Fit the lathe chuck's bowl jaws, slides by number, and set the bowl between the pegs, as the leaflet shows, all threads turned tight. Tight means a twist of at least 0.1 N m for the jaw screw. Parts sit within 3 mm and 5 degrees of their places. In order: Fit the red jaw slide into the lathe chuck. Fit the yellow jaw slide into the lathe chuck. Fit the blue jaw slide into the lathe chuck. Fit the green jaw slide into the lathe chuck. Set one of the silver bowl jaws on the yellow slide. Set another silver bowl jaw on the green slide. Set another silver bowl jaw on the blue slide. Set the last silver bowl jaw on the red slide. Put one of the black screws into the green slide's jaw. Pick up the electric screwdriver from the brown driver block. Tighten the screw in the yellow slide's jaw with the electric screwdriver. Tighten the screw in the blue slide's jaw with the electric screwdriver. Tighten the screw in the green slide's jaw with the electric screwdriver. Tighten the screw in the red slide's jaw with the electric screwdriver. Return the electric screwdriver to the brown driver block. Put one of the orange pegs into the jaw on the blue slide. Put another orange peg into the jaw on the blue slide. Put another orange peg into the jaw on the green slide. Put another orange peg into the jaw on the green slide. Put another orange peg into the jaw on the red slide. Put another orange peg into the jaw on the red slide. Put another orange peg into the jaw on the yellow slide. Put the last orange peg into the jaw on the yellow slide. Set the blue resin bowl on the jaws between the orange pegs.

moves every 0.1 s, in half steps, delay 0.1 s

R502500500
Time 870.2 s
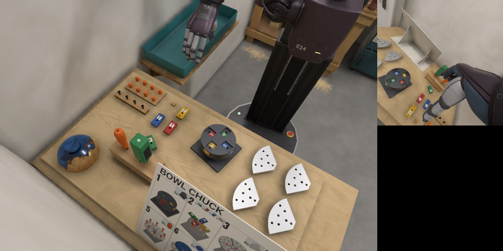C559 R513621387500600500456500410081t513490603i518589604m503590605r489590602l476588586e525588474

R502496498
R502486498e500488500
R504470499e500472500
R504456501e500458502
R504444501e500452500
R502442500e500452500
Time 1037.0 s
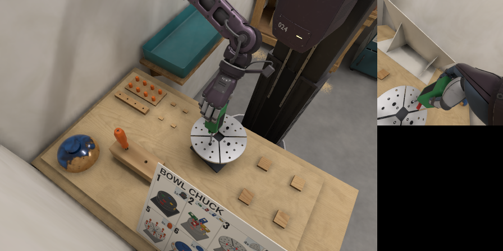C559 R523641346500600499440499420036t513514604i518563605m503563605r490563602l477559592e497581418

R502514498502502498500
hold
hold
hold
R500514500
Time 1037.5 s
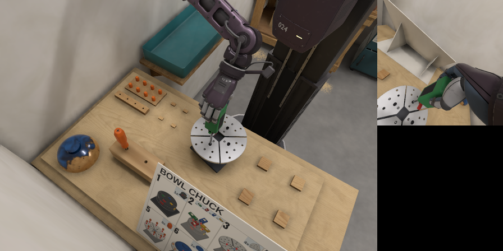C559 R523641346501600499440500420036t511514604i518562605m504563605r491564602l477559592e497581418

R498498498500500500500t513535489i498488497m499489497r500495500
Rt520536489i498491498r499494500
Rt522536489
R498500500
Rt523537488r498494499
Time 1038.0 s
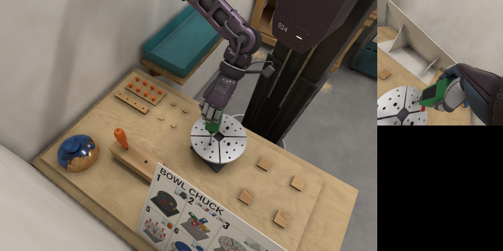C559 R523641345501600499442499418036t502513603i518559605m504563605r492568602l477559592e496581418

R500500500502502500500
R500500500502490500500t524537487
R500500500500478500500
R500500502500470500500
R500500500500468500500t521537487i499487497r498494499
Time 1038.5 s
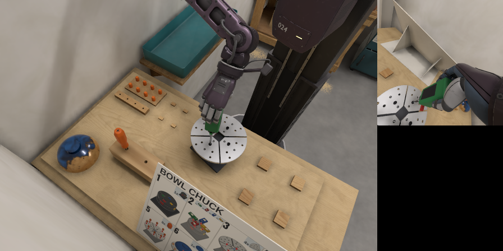C559 R523641345501600500450500413036t506513604i518560605m504564605r491567602l477559592e495582420

R502500498500468500500
R502500498500468500500t516535487i498484496m499488496
R504500499500468500500e494500515
R502500498500468500500
R502500498500468500500t508534488r500497500
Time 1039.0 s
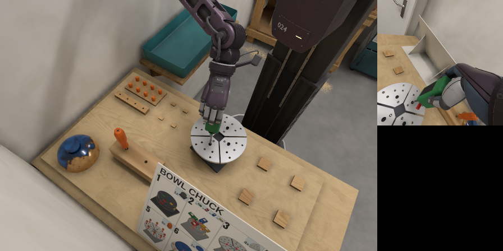C559 R522641346501600500478500402036t518515604i516563605m503563605r489563601l477559592e493583425

R502500498500470500500t505533489r501497500
R504498499500482500500t502532489i501481495m501490497r501497500
Rt499531490
hold
Rt496530490i501479495r500498500
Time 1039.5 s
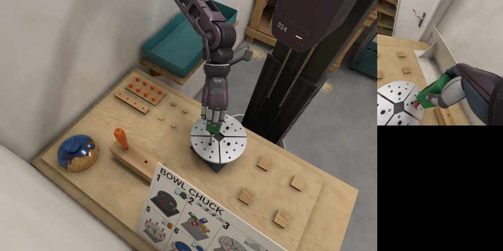C559 R522641345501600500498500400034t524517604i515565605m502562604r490559601l477559592e492584428

Rt495531490
R502490500t494531490r500497500
R502478500
R506466499500504502500t494531489
R512462500500508502500
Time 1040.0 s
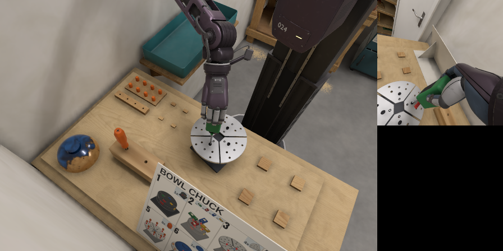C559 R522640346501600500497500400035t520516605i515564605m502562605r489560602l477559592e492583428

R522468499500518502500e514468488
R531474498502526502500t495532489i502480495r501495499
R537482497502534502500
R541488495502536502500
R541494495502538502500t495533489i500481496m501489497
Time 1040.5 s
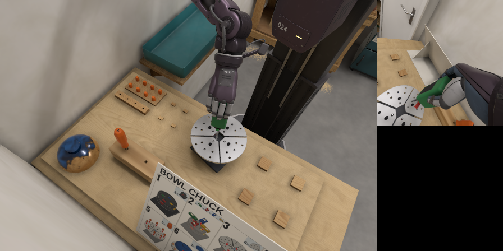C559 R527633345500600501481501402036t517515605i517564605m502562605r490561602l477559592e495577424

R541498495502538502500
R539504497502536502500e538474453
R537510497502534502500e544466453
R529514498502528502500e539472461
R520516499502518500500e526490471
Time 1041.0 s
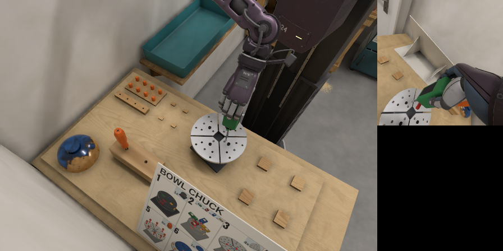C559 R535634344499600502455501411036t513514605i517563606m503563605r490562603l477559592e503571413

R512514500502510500500
R506508501i500483495m501489496
hold
R504500501500500500500
hold
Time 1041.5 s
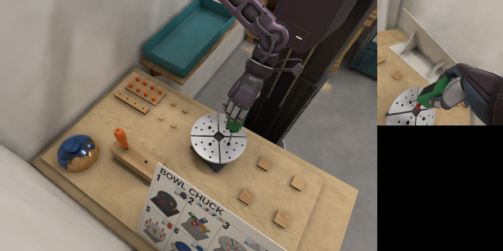C559 R538637344499600503444502417036t512514605i517562605m503563605r490562603l477559592e507570409

R504498501
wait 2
R502498502
R501504504
R501508506t501534488i500484496r500493498
R501512504500502500500
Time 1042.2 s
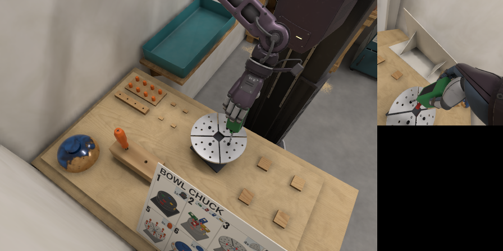C559 R538637344499600503444502417036t512514605i517562605m504563605r490562603l477559592e507570409

R502512502
R502514500
R502512500
R504516503
R502514500
